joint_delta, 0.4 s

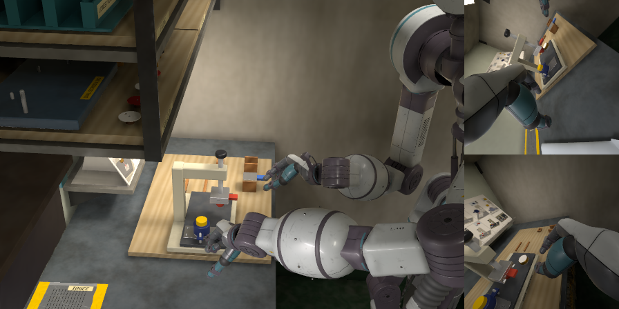R joints 5 5 -33 126 -64 -105 127, 492 -163 182, 75 -19 -63, -22 -97 3, 13, tips 21 34 154, 23 82 155, 9 54 92. L joints 86 50 -102 96 111 -21 -80, 717 135 151, 49 -12 -86, 6 99 -10, 43, tips 21 -15 153, 21 -102 155, 8 -55 93. Torso joints 554. Base. Camera 864 1218 1137, -15 -84 -52, -99 17 2

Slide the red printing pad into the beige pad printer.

done
